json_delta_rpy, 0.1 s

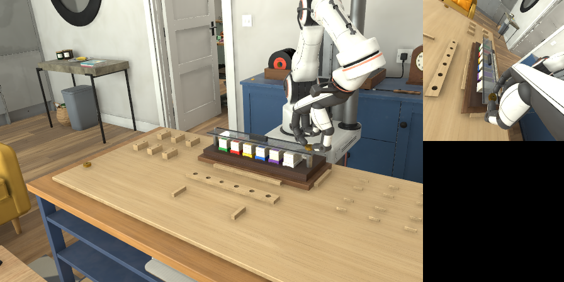R 495 236 944, 0 1 -100, -43 -90 -1, 12, tips 24 42 155, 25 91 157, 9 61 100, -14 57 89, -31 56 80. Base. Camera 1372 619 1358, -71 -60 -37, -62 78 -7

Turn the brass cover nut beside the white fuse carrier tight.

{"arm": {"position": {"x": 0.2, "y": -0.5, "z": 0.0}, "rotation": {"roll": 0.1, "pitch": 0.0, "yaw": 11.8}, "ring": {"ring_x": 0.0, "ring_y": 0.0, "ring_z": 1.4}, "little": {"little_x": 0.1, "little_y": -0.1, "little_z": 1.1}}}
